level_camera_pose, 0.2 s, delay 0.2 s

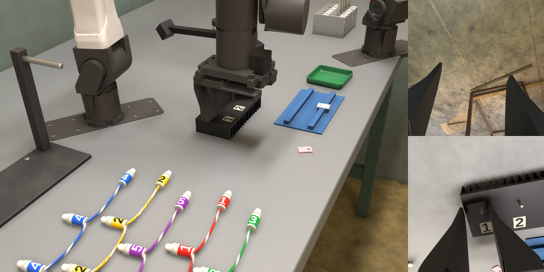R -6 350 646, -2 100 1, 49 0 87, 28. L 492 260 635, -1 100 -6, 89 3 46, 75. Camera 387, -2 52 85, 100 4 0
R499588412498600501549500587028 L623565409499600494589503546075

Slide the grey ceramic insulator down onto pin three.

R499587412498600501549500587015
